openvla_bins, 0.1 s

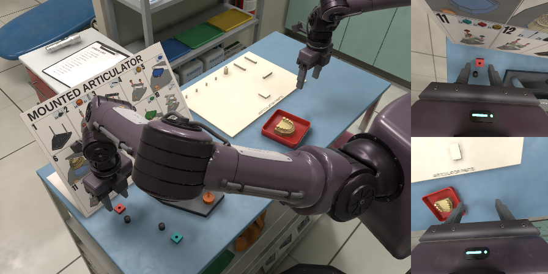R 329 -184 1126, -1 70 72, 75 -47 47, 73. L -224 156 880, -1 70 72, 62 -56 56, 41. Base. Camera 791, 1 -70 -72

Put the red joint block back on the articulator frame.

128 128 128 128 128 128 169 128 129 130 128 128 128 94 128 128 128
